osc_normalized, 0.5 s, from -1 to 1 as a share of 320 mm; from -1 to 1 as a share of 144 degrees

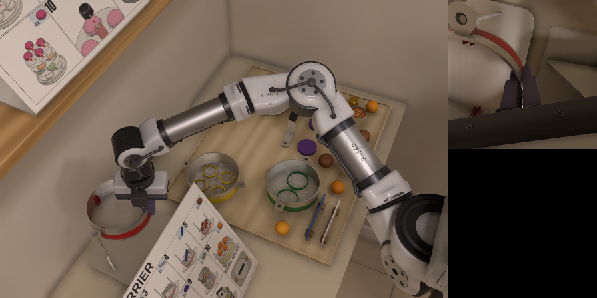R 803 49 1029, 1 1 -100, -91 -40 -1, 4. Base. Camera 349 472 1954, 31 -55 -78, -90 -44 -5

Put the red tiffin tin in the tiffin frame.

[0.001, -0.001, -0.194, 0.002, 0.003, -0.004, 1.00, 0.000, 0.000, 0.000]
